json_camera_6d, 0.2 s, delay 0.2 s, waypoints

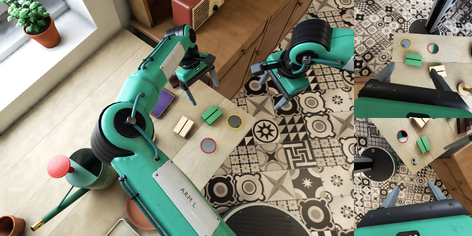R 272 -72 650, 0 39 92, -38 -85 37, 78. L 97 -89 780, 42 68 60, -76 62 -18, 98. Camera 816, -8 -37 -93
{"right": {"position": [0.272, -0.072, 0.650], "rotation": [-0.925, 0.349, -0.149, -0.379, -0.850, 0.365], "gripper": 0.078}, "left": {"position": [0.097, -0.089, 0.780], "rotation": [0.497, 0.379, -0.781, -0.761, 0.623, -0.182], "gripper": 0.098}}

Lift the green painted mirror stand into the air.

{"right": {"position": [0.267, -0.067, 0.655], "rotation": [-0.952, 0.277, -0.130, -0.306, -0.878, 0.369], "gripper": 0.078}, "left": {"position": [0.107, -0.075, 0.800], "rotation": [0.499, 0.378, -0.780, -0.755, 0.632, -0.177], "gripper": 0.098}}
